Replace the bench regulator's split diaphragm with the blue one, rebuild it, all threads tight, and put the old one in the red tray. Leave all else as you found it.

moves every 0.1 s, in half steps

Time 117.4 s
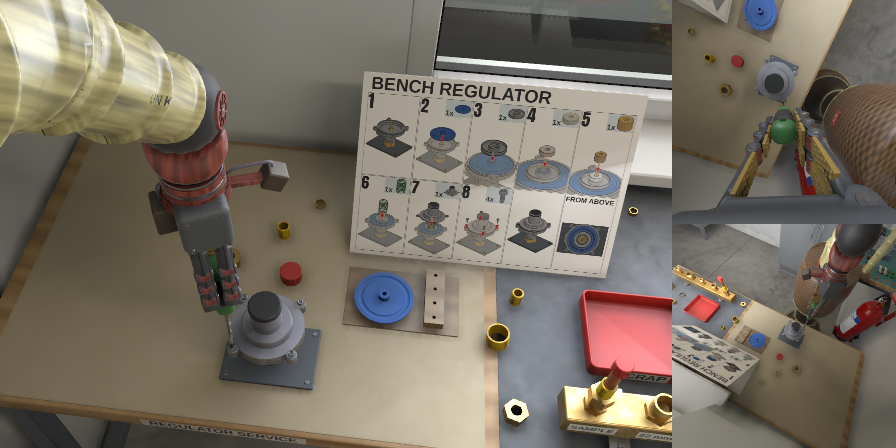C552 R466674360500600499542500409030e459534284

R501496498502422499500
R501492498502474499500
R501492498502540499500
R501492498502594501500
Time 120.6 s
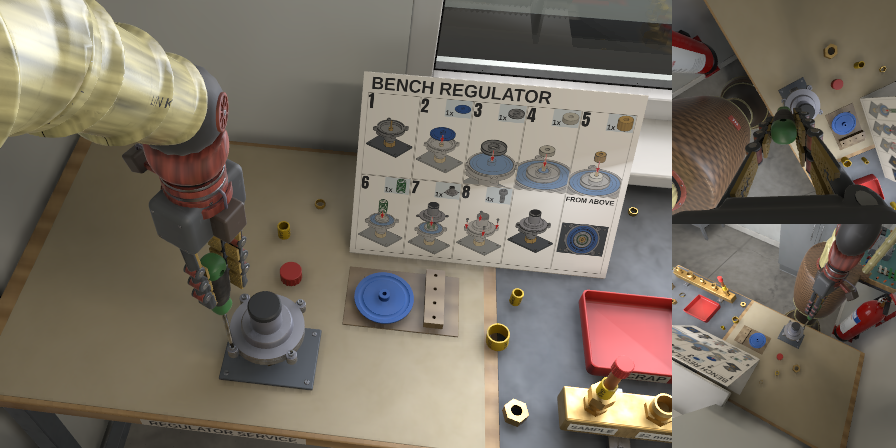C552 R466674360500600500542500591030e459533284

R502500499501372498500
R504500499502370499500
R504500499502370499500
R502500499502372499500
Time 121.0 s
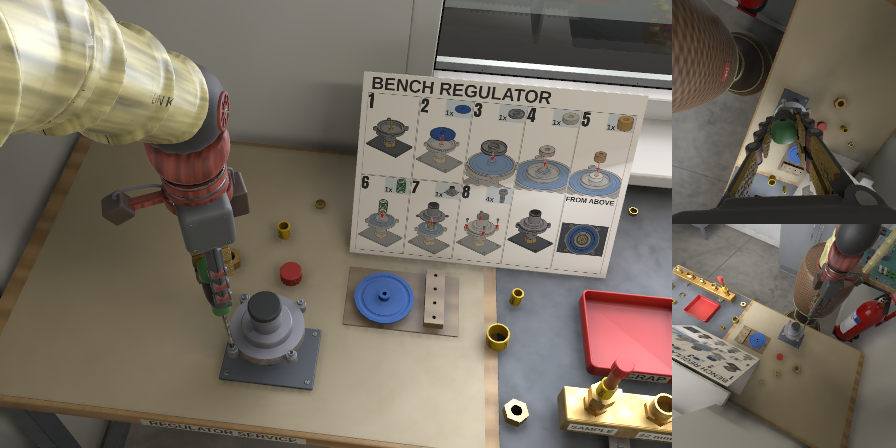C552 R466674360499600500456500590030e459533284

R502500499503372497500
R501500498503372497500
R501500498503372497500
R502500499501372498500
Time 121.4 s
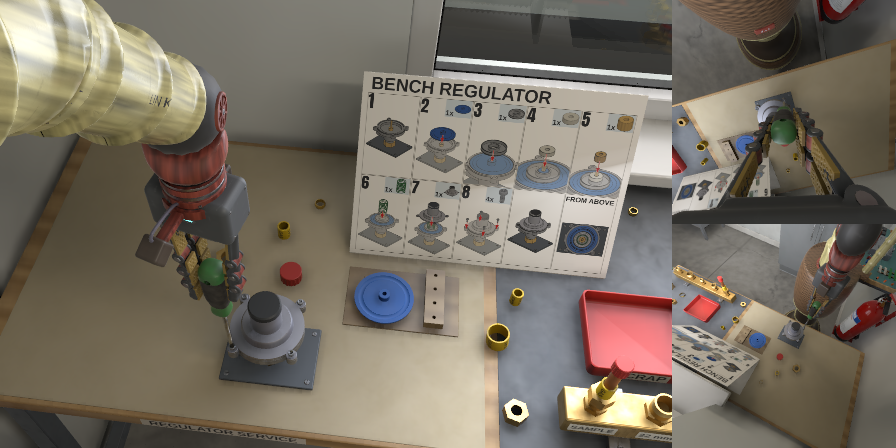C552 R466674360500600500403500522030e459533284

R502500499501370498500
R502500499502370499500
R501500498502372499500
R501500498502372499500
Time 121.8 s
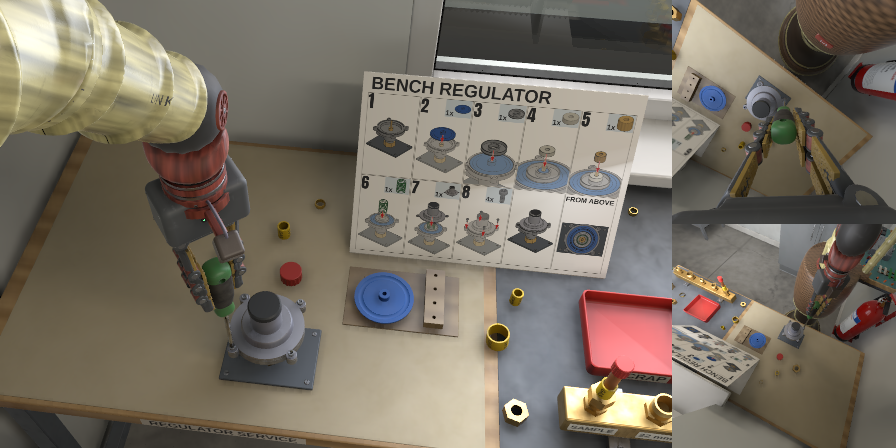C552 R466674360500600500421499438030e459533284

R501500498503372497500
R501500498503370497500
R501500498501370498500
R502500499501372498500
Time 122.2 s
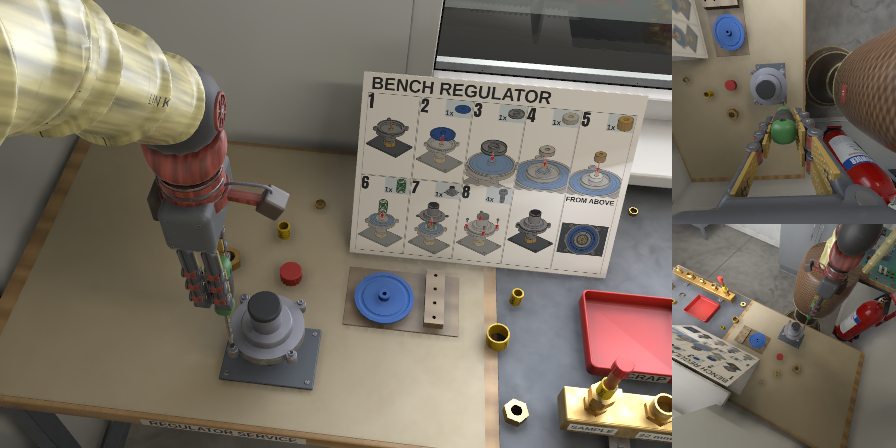C552 R466674360500600500499500400030e459533284

R501500498502372499500
R501500498502380499500
R501496498502420499500
R501492498502474499500
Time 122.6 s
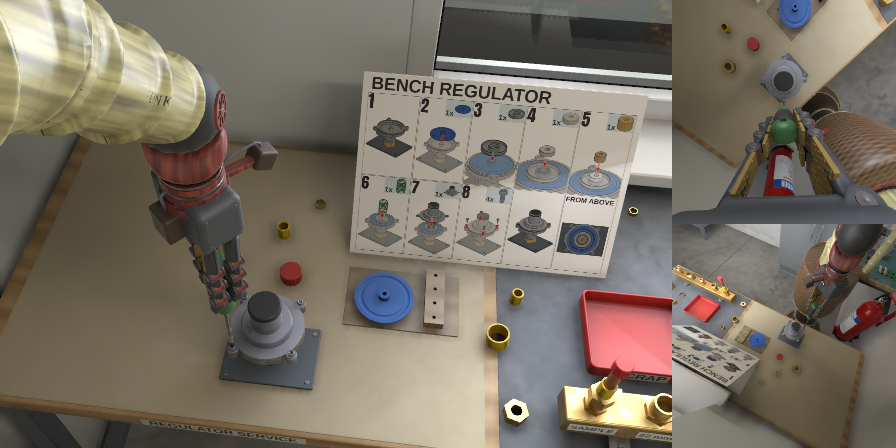C552 R466674360500600500568500427030e459533284

R501492498502542499500
R502492499502594501500
R501496498501620502500
R502496499501624502500
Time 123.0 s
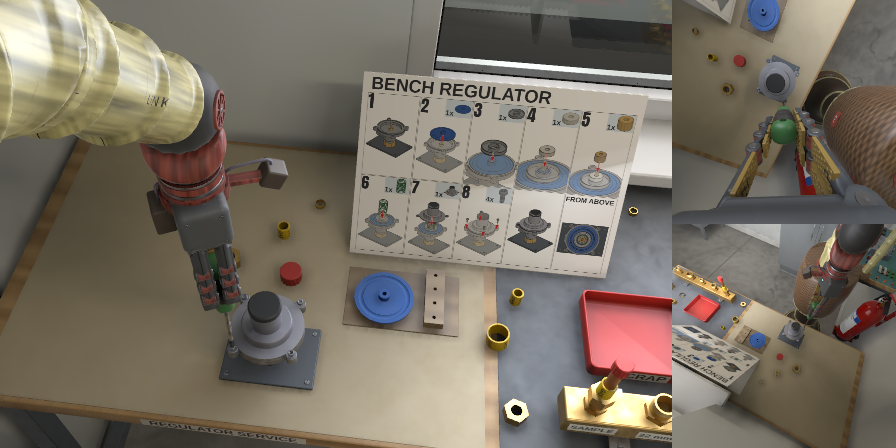C552 R466673360500600501523501403030e459533283

R502498499498624501500
R502498499500626500500
R501498498501626502500
R501496498501626502500
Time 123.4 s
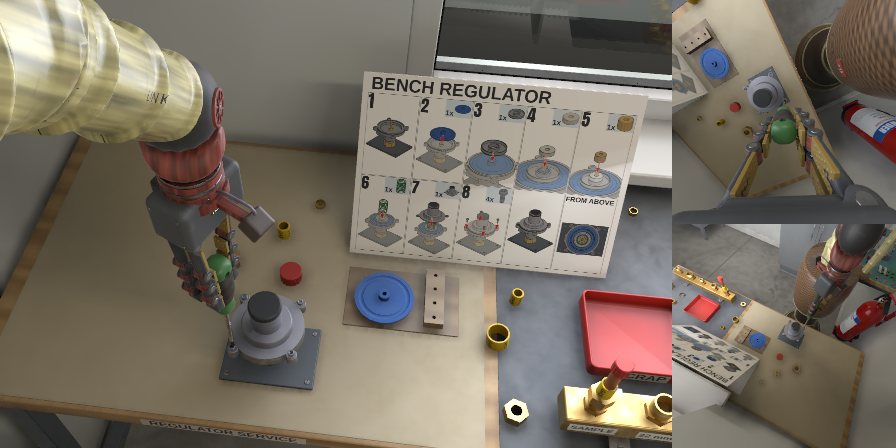C552 R466673360501600500439500421030e459533283

R503496497501626502500
R503496497501626502500
R503498497501626502500
R501498498501626502500
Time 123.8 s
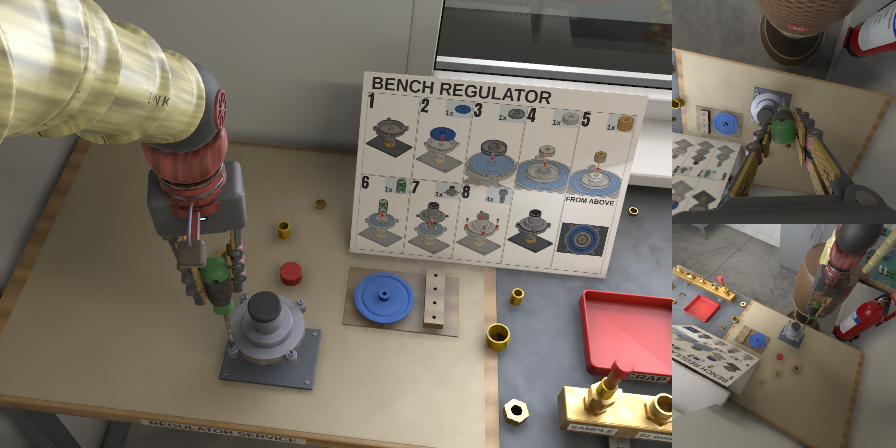C552 R466673360500600501400500498030e459533283

R501498498498626501500
R501496498498626501500
R503496497501626502500
R503496497502626501500
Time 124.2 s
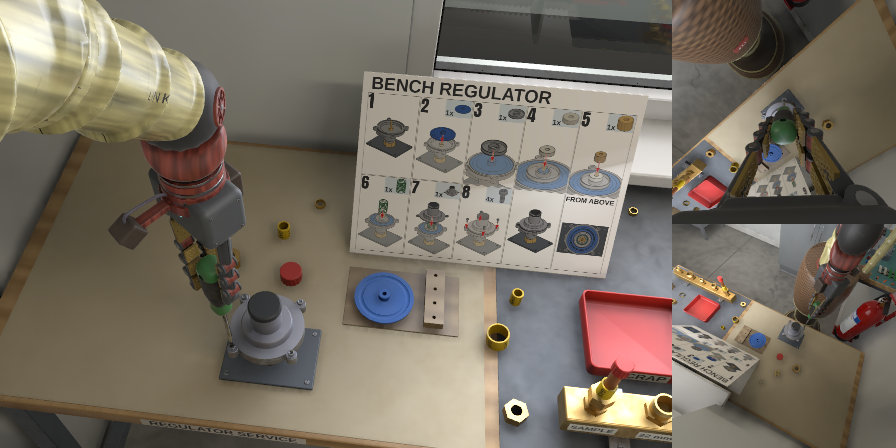C552 R466673360500600500435500576030e459533283

R503500497501626502500
R501502498501626502500
R501502498501626502500
R501502498500624500500
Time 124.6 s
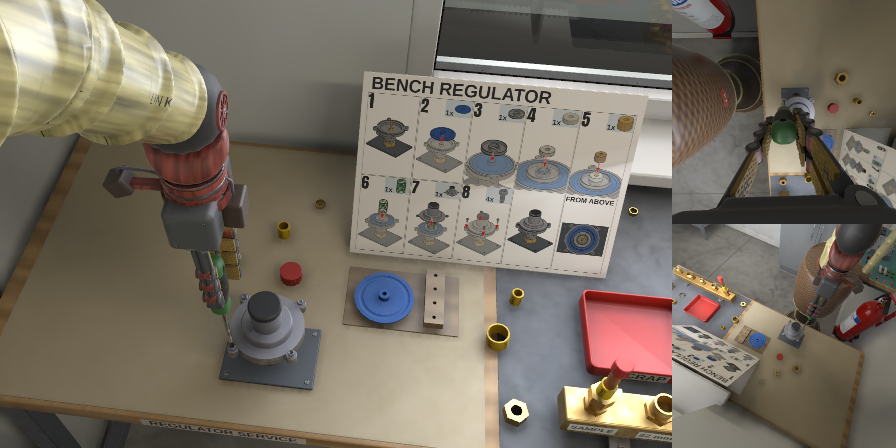C552 R466674360500600500519500598030e459533284

R501502498500624500500
R501502498500618500500
R501502498502578499500
hold
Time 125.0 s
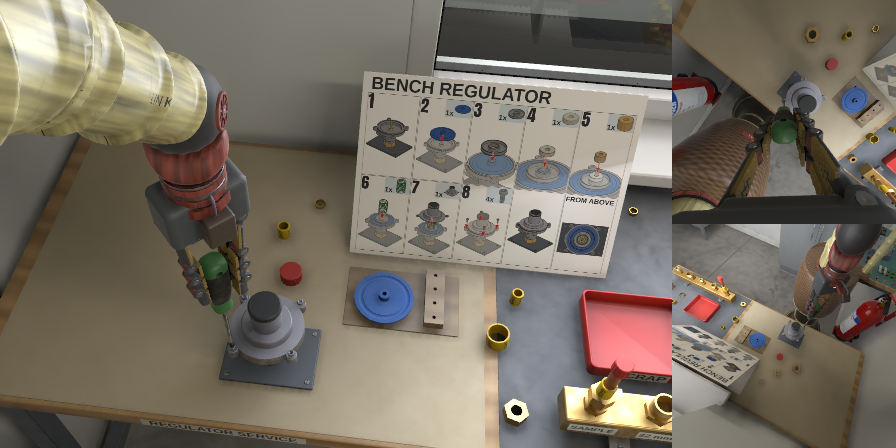C552 R466674360500600500582500558030e459533284

hold
hold
R502500499502450499500
R502500499502400499500
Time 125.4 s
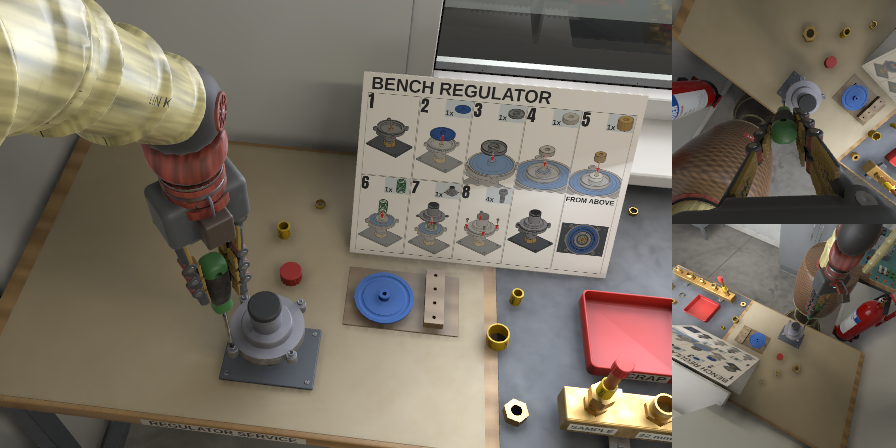C552 R466674360500600500576500565030e459533284

R504500499502374499500
R503500497502372499500
R501500498501372498500
R502500499501372498500
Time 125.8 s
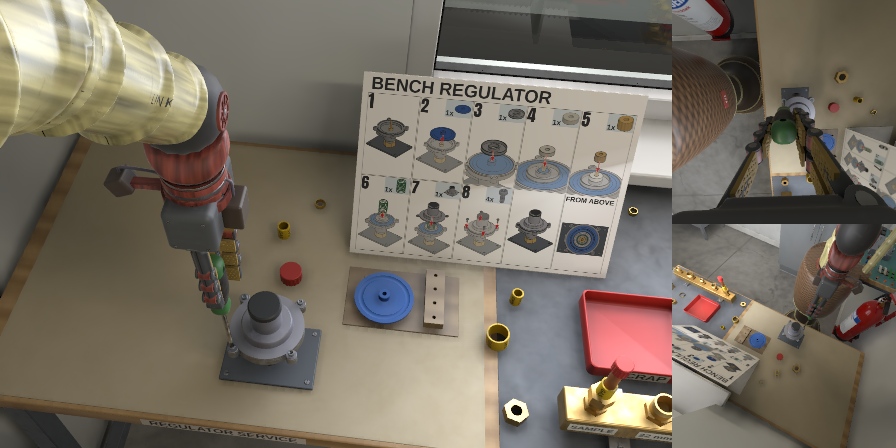C552 R466674360500600500499500600030e459533284

R502500499501372498500
R504500499502372499500
R502500499502370499500
R502500499502370499500
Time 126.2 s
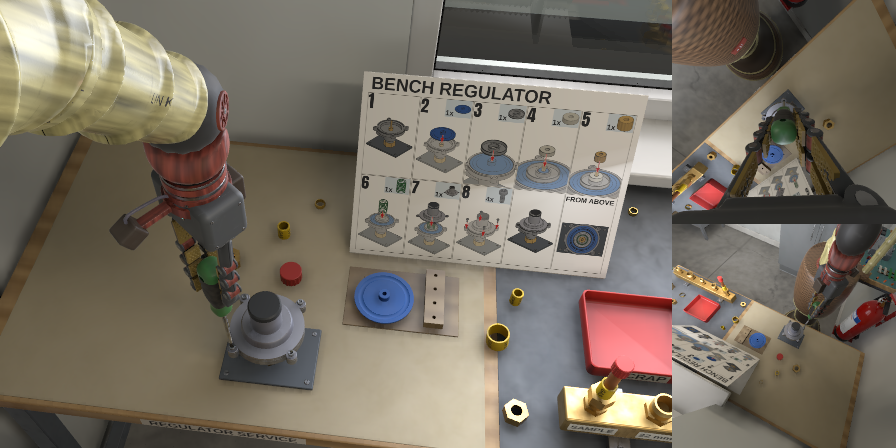C552 R466674360500600500422500562030e459533284

R502500499501372498500
R501500498501372498500
R501500498501372498500
R501500498502370499500
